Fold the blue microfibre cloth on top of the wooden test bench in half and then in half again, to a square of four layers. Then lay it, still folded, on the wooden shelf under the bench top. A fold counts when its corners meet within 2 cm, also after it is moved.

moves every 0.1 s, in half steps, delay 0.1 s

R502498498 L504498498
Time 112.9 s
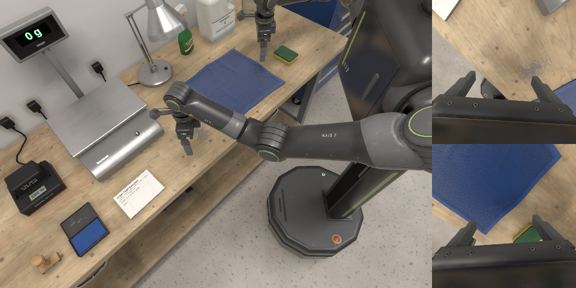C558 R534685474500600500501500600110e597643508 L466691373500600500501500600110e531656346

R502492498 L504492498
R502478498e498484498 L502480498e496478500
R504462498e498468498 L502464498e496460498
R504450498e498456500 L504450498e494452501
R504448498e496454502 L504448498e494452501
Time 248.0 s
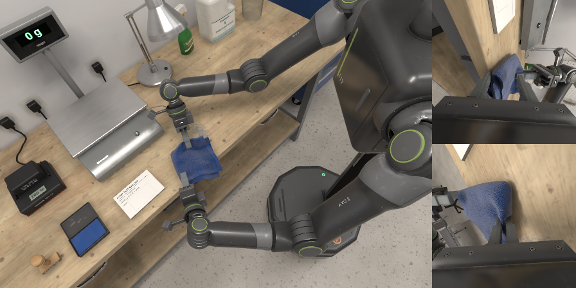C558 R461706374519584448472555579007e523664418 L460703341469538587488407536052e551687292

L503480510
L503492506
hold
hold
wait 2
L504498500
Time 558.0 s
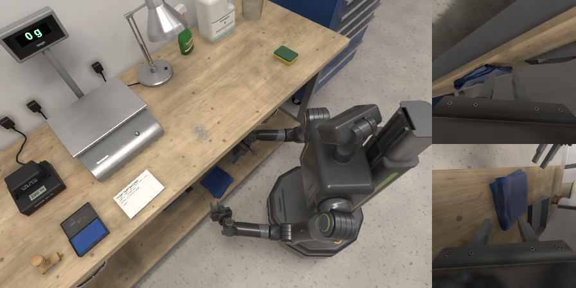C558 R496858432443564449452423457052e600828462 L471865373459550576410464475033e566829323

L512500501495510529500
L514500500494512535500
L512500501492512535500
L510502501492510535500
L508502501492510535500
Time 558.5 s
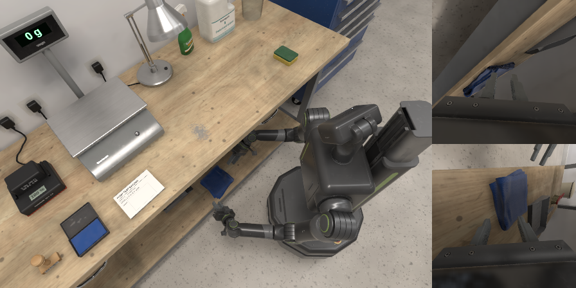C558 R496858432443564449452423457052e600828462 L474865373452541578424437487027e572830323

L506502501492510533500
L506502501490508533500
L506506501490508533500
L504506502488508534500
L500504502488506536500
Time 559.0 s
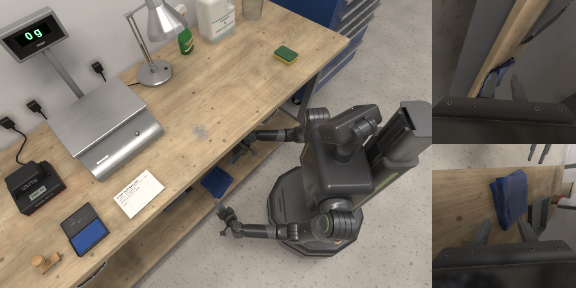C558 R496858432443564449452423457052e600828462 L476867374446532578450413502027e575831324

L500504504488506536500
L501508508488504534500
L497508512486504534500
L496508517484504534500
L494508517485502530500
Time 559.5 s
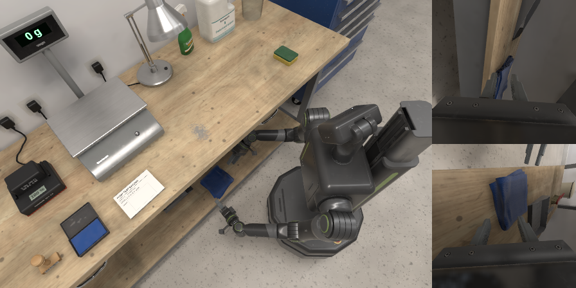C558 R496858432443564449452423457052e600828462 L475869377441525577478403514027e576831326

L497506510492502519500
hold
L500498500
hold
L498498500
L491498509500498500500
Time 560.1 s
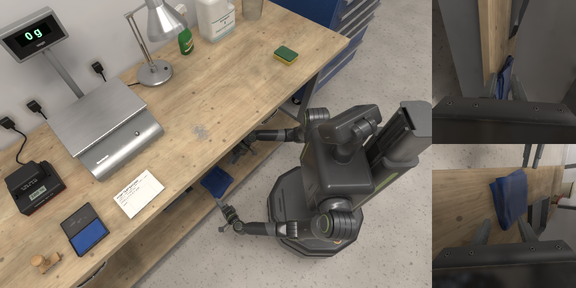C558 R496858432443564449452423457052e600828462 L474870378440522577486403517027e575831327

L484496518
L482496522
L484498520
L486500516
L489500511
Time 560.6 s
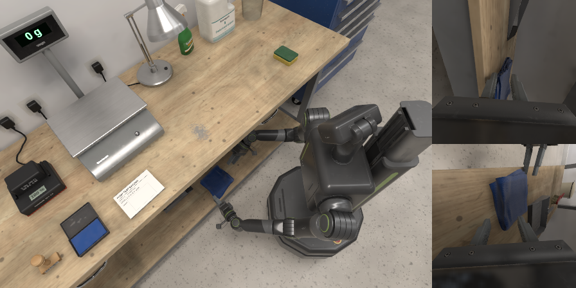C558 R496858432443564449452423457052e600828462 L470870383439522576486403517027e569829329

L493498507
hold
hold
L502498500498500500474
hold
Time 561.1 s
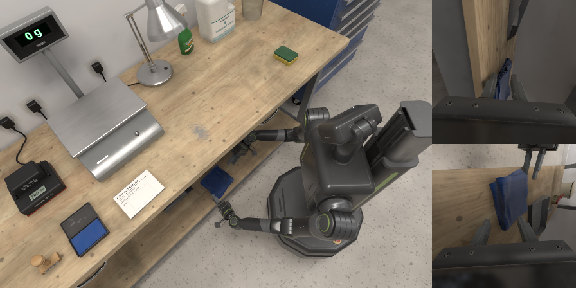C558 R496858432443564449452423457052e600828462 L469870384439523576486403518027e568828330

hold
hold
hold
hold
hold
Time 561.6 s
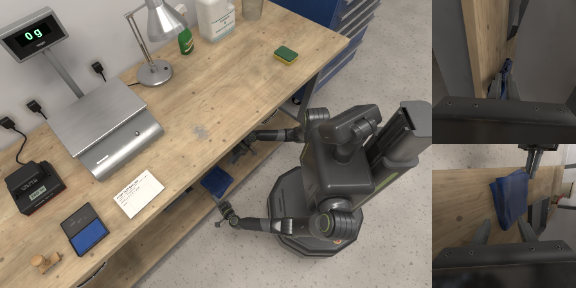C558 R496858432443564449452423457052e600828462 L469870385439523576486403518002e568828330

hold
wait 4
L500496496502500500500
L499492494
L501488492502502502500
L505486493
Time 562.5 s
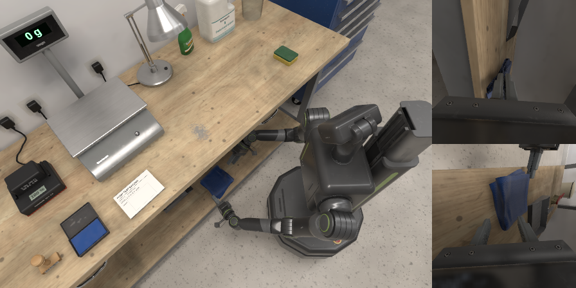C558 R496858432443564449452423457052e600828462 L469868383440522577486402517002e568828329

L512488497500504500500
L518492502500506500500
L519496504500508500500
L517498506500508500500
L515500506500506500500
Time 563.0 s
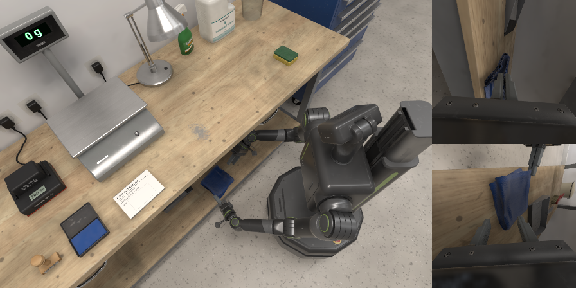C558 R496858432443564449452423457052e600828462 L473867384444522580487403518002e571829329

L513502507500506502500
hold
hold
hold
L504500502504504496500
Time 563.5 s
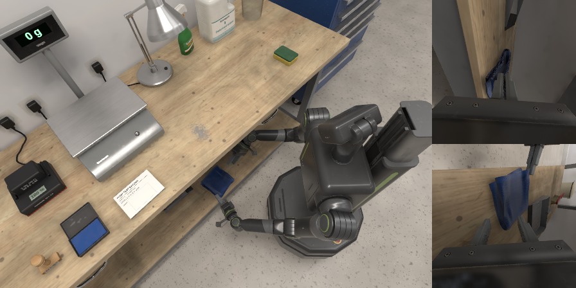C558 R496858432443564449452423457052e600828462 L475868385446522581488402518002e571829329

L507502505507506493500
L507502505510508495500
L507500505508508495500
hold
hold
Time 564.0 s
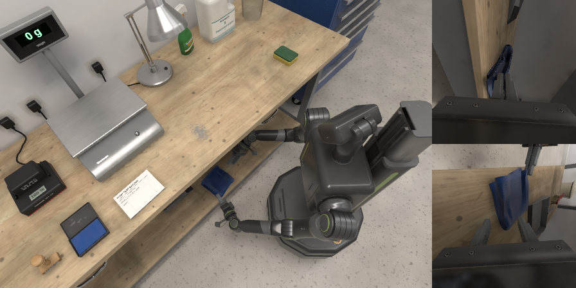C558 R496858432443564449452423457052e600828462 L476868386452520585484402514002e568829328

L502498500502500500500
hold
hold
hold
hold
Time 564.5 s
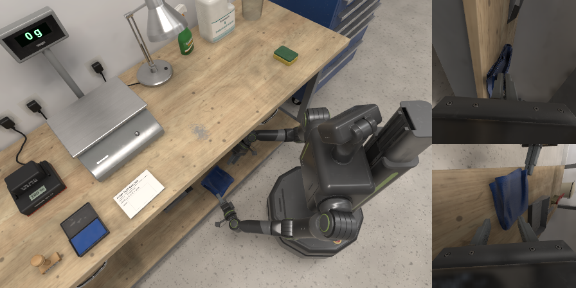C558 R496858432443564449452423457052e600828462 L476868386452519585484402513002e568829328

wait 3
R491500471511496489460 L500500500500500502500
R481502440522492478460 L500502500498500504500
R476502428525492473460 L500504498498502504500
R479506432525496473500 L500502498498502504500
R481516434525498475460 L500502498496502504500
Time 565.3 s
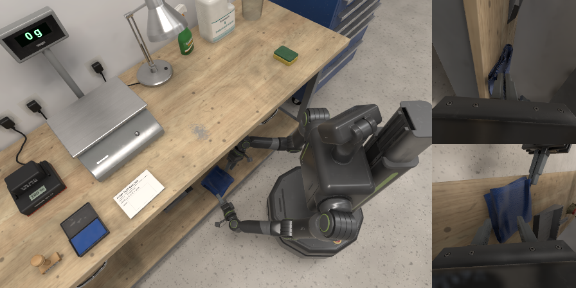C558 R491860418458581460442442443035e585832442 L476869386452519586487402514002e568828327

R481524436525498475465 L500504498496500504500
R481534440523500475500 L500504498498500504500
R484540447520500480500 L500504500498502504500
R493526469513500489500 L500502500
hold
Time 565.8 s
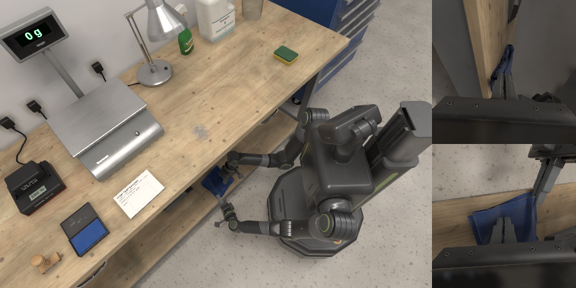C558 R487868404476594476433466434000e571830420 L475871386452519586490402516002e566828327

R500498500
hold
hold
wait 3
R500508500 L500500500500498502500
R500514498 L500502500
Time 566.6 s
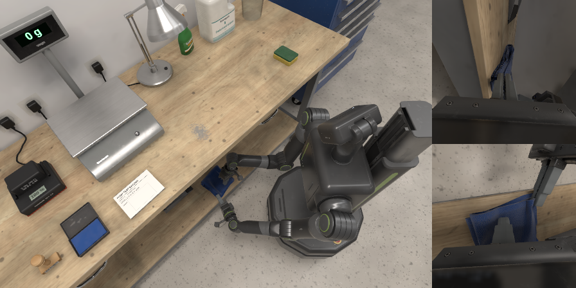C558 R487869404476594476433466434000e572830420 L475871386451519585491402516002e567828327

R502516498
R502512500
R502506500
R502502500
R502502502
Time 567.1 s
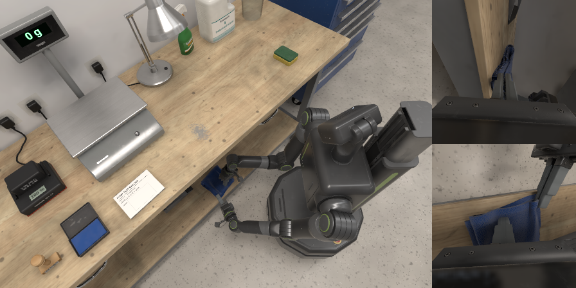C558 R487872403476594476433466434000e572830420 L475871386451519585491402516002e566828327

R507500505
R509500509
R509500509
R507500507
R507500505
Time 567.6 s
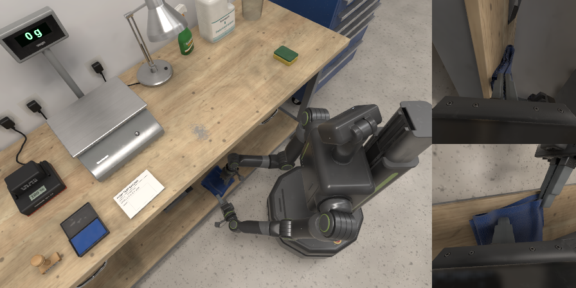C558 R488872405476594476433466434000e574831421 L475871386451519585491402516002e566828327

R504498504
hold
R502500502
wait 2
R502500502
R504500504
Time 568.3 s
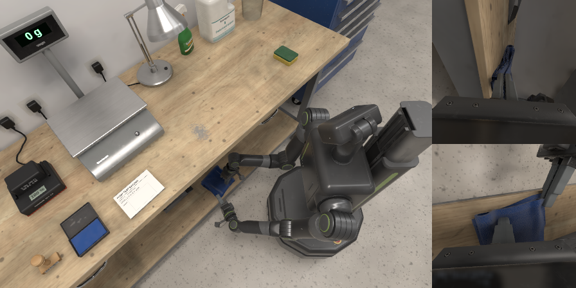C558 R489872406476594476433466434000e574831422 L475871386451519585491402516002e566828327

R504496504
R502492502
R502482500
R502470500
R504456504
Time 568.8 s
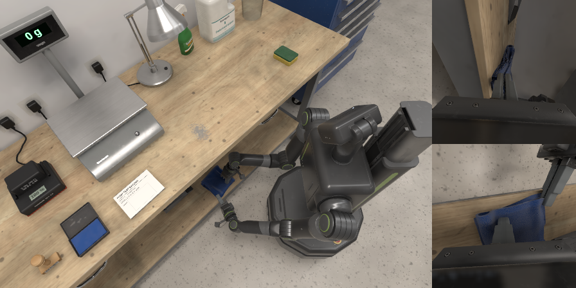C558 R490868406476594476433466434000e574831422 L475871386451519585491402516002e566828327

R507446509498500502500
R513438525495500507500
R518440534491500509500
R515462523493500507500
R505486508496500502500
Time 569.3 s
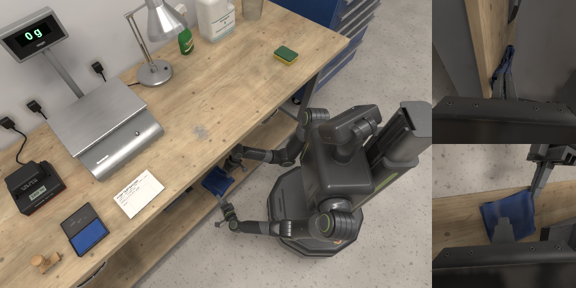C558 R493855412471592472435460436000e576832430 L475871386451519585491402516002e566828327

hold
hold
L502494498498500500500
L502490498
L502486500500502500500
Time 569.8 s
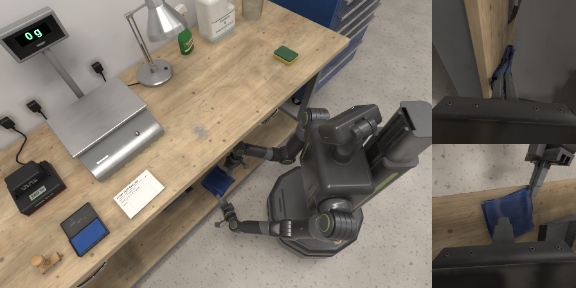C558 R493854412471591471435459436000e576832430 L476870386451520585491402517002e567828327

L500486502500502500516
L500490500
L502490500
L502490500
L500490500
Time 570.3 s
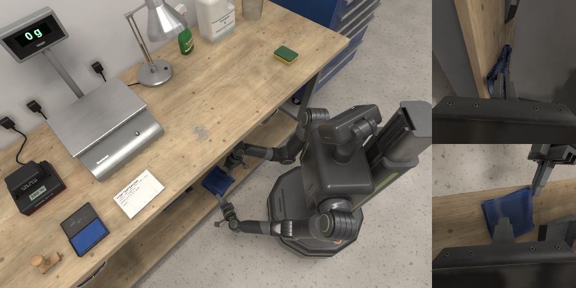C558 R493854412471591471435459436000e576832430 L476868386452520585491402517013e568829327

L500492500
L502494500
L509496493
L514496484
L518498476
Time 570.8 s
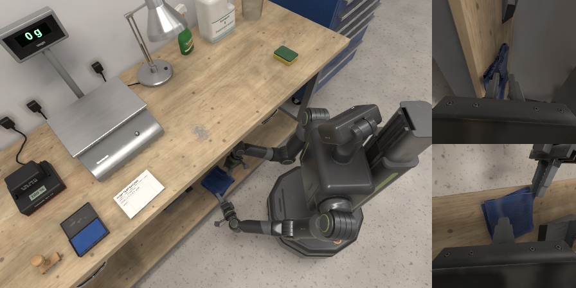C558 R493854412471591471435459436000e576832430 L477867384452520585491402517018e571830327

L521498470
L522502465
L521502468
L512500481
hold
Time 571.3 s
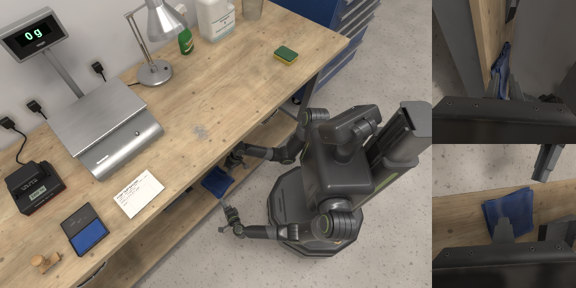C558 R493854412471591471435459436000e576832430 L482867377452520585491402518018e577832323

L500498498
hold
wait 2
L496496496500494486522
L491492491499490470500
L489490491498490464500
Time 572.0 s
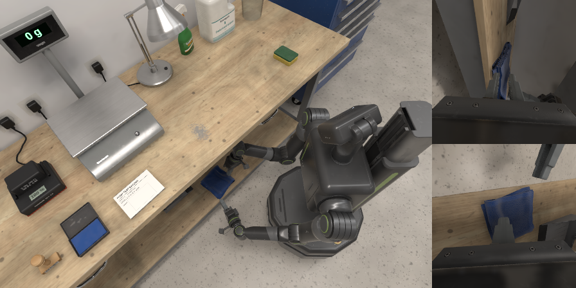C558 R493854412471591471435459436000e576832430 L481867376451523584483403517018e577832323

L487490491500490466500
L487488491500488466500
L489490489498488464500
L489490491498488464500
L489490491500488466500
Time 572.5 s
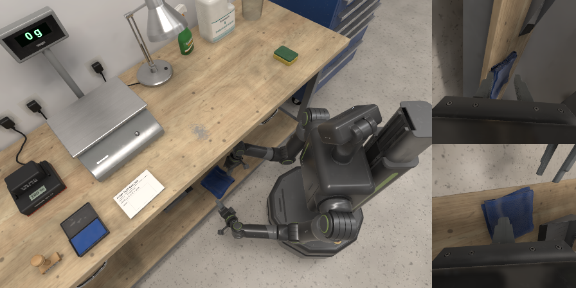C558 R493854412471591471435459436000e576832430 L478864373454541578450415515040e575831324

L489488491500490466500
L489492491499490468500
L493494495500494480500
hold
hold
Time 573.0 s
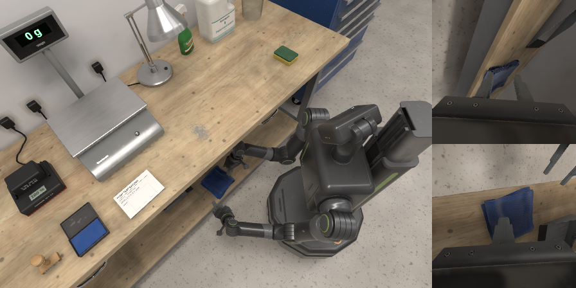C558 R493854412471591471435459436000e576832430 L475862371460553575429430510040e570830323

L500498500500500500500
hold
R496498498502500500500 L500498502500500502460
R467500492508500499500 L501498512500508514500
R434500485514500500500 L501498524497516526500
R422502482516500500500 L499500530497520530500
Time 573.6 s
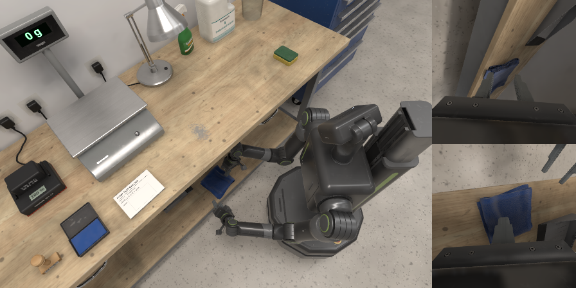C558 R483855410471593478435464433000e569830427 L475862375459548577440422517033e570830324

R422502482518500498500 L497500532497520530500
R423504480518502498500 L497500530497518532500
R423506478518502500500 L497500530499518532500
R427518478518502500500 L497504530499518532500
R429530477516502500500 L495508533497516532500
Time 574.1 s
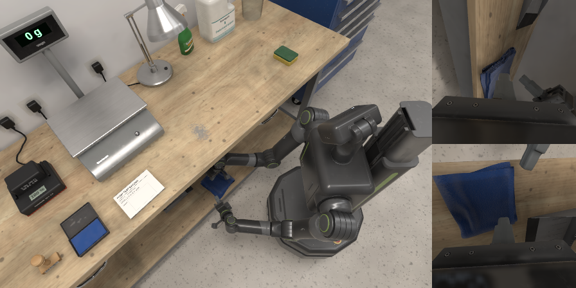C558 R462859405473596494433477429000e549820419 L474864384460537584469408526000e567828327

R431540479516502500500 L495512533497516532500
R438542481514502500500 L495512529499514528500
R462526486508502501500 L496506517500508518500
hold
hold
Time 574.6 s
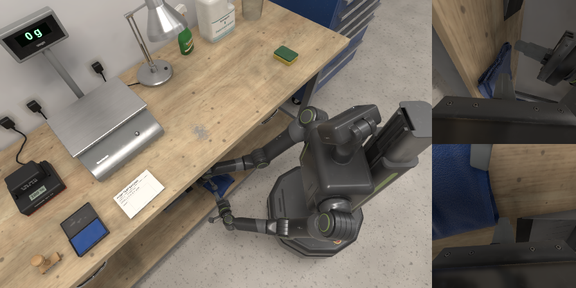C558 R451866401474596503432483428000e537811415 L473866389461531587488405528000e563827328

R502500502 L502498500
hold
hold
hold
R500500502
hold
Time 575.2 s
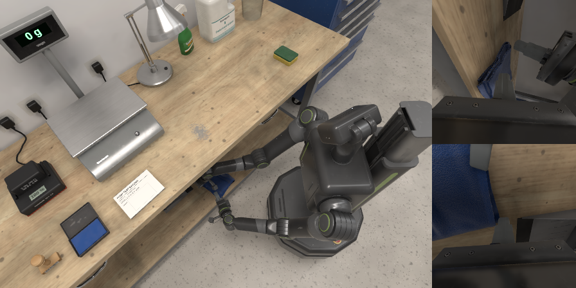C558 R451866401473596502432483428000e537811415 L473866389461531587488405528000e563827328

hold
hold
R502510504504500498500 L502500500500502500500
R501522508508502495500 L502502502500504500500
R501526506506502495500 L500504500
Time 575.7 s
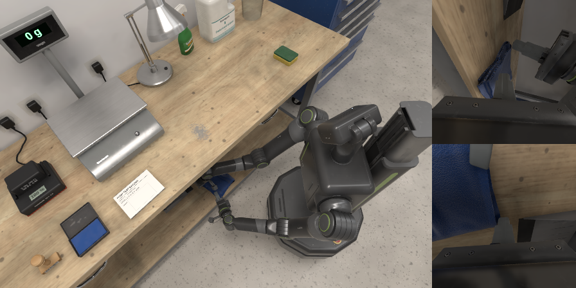C558 R451870402476597506431487429000e536810415 L473866389463531587488405528000e562826328

R502522502 L500504500
R502518502 L502506500
R502512500 L502506500
R500506500 L502506500
L500504500
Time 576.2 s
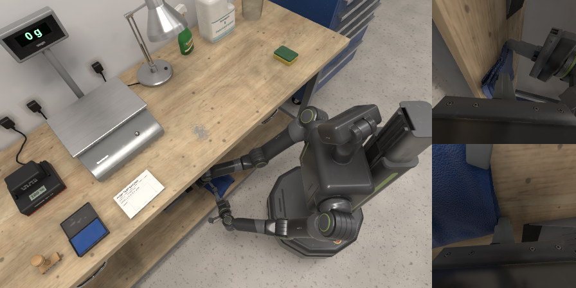C558 R451874403476597506431488429000e535809415 L473868389463531588488405528000e561826328

L502502498
R502498500 L506500497
L508498497
L506498497
L504498498
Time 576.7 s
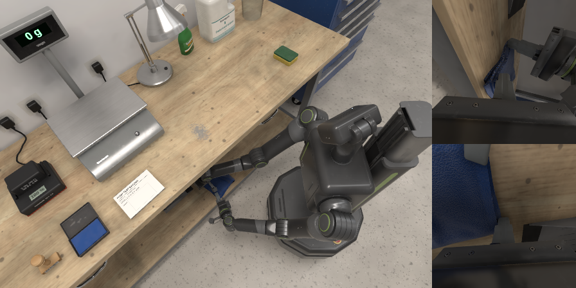C558 R451874403476597506431488429000e535809415 L474869388463531588488405528000e562827327

L504498498
L504498498
hold
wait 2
L502500500
R500500500498500500500 L502500498500498500500
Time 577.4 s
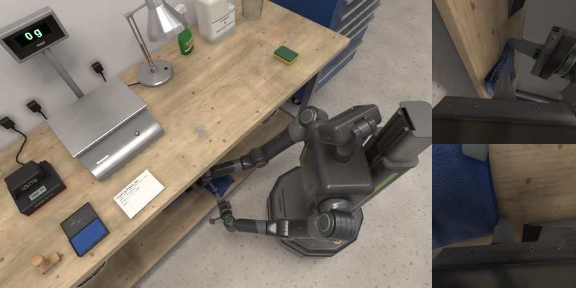C558 R451874403476597506431488429000e535809415 L475869388463531588488405528000e563827327

L504500498
L506498497
R502498500 L504492498
L502486498
R500492500 L503482492
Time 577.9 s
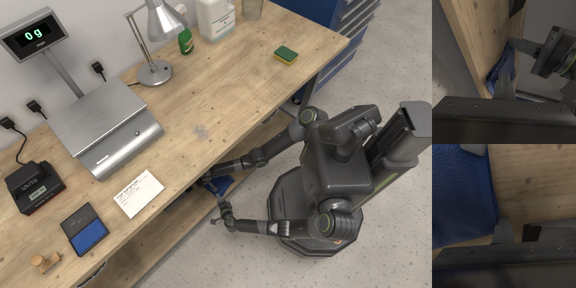C558 R451874403476597505431487429000e535809415 L475868387462531587488405528000e565827327

R500482498 L506482479502500500520
R500462496496498500500 L509492455506496503500
R502446496492498501500 L511502436513492507530
R512428503486498502500 L509506439515492506500
R523424508482498502500 L505508453513492507500
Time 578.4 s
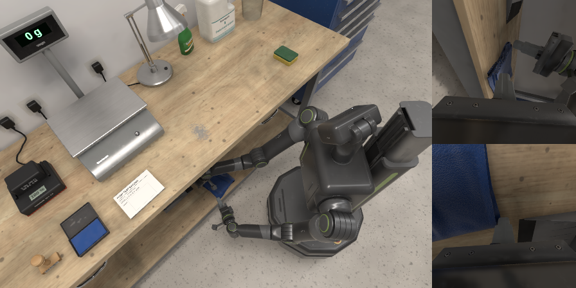C558 R452862402475597499432482429000e537811417 L477867375457523587489403520008e570830320

R517450506488498501500 L503504475507494505500
L501500492
R502498500
hold
hold
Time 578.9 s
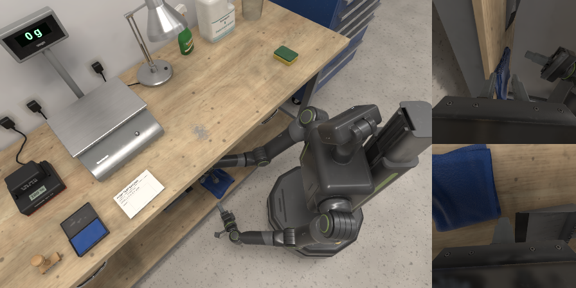C558 R454856403475597494433478429000e539813419 L477867371455519587491402517030e570830317

hold
R492524499506502499500 L499492524494504497470
R485548496514502498500 L497484549487508493500
R488556497516502500500 L490484559487508493500
R490550501514502500500 L484490560487506493500
R496542500 L483498552489506495500
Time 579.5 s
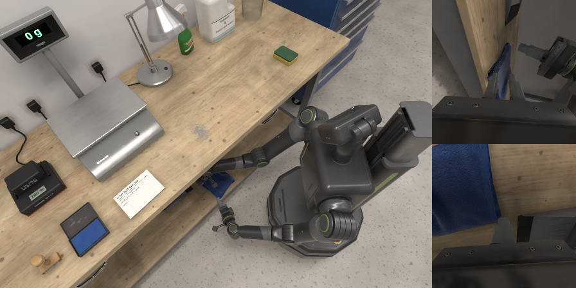C558 R451868403476597504431486428000e536810416 L475865383460530587487405527000e567829325

R498532500 L488506538492504497500
R502524500 L494510519
R502516500 L499512508
R502508500 L500514502
R500502500 L500512500
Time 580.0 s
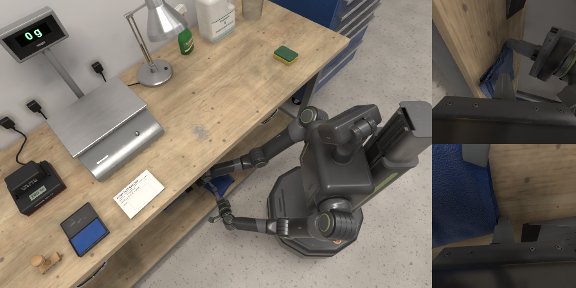C558 R451874402476597505431487428000e535809415 L473868389462534586486406531000e562826328

L500508500
L500504500
L504502498
L506500497
L506500497
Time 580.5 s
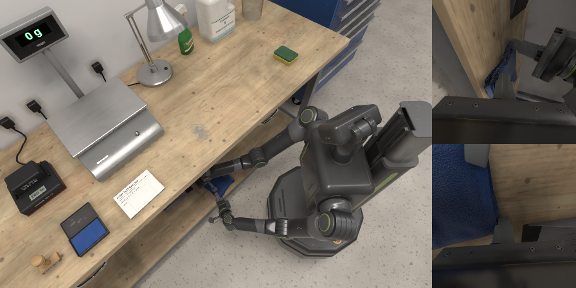C558 R451874402476597505431487429000e534808415 L474870388462534586487406531000e562826328

L506498497
L506498497
L506498497
hold
hold
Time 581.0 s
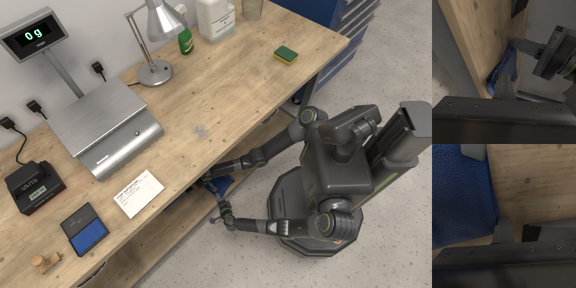C558 R451874402476597505431487429000e534808415 L475870388462534586486406531000e563827328

hold
R502500500502500500500 L500490498498500500500
R504498500 L501480494
R504490500 L505478487
R502480500 L510482477502500500520
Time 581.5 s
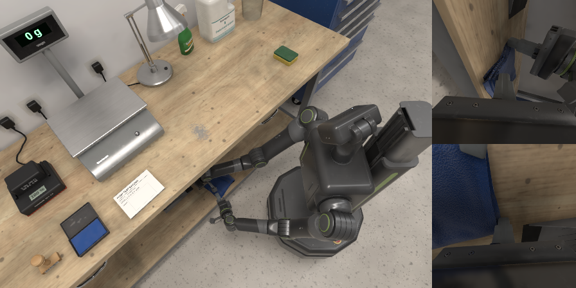C558 R451873402476597506431487428000e535809415 L475867386462534586486406532000e565828327

R500462498496500500500 L511492455511496505500
R502446496492500501500 L511502434519492508530
R512428501486498502500 L509506437519492510500
R521422506482498504500 L507506453513492509500
R517450506488498501500 L503504475506494503500
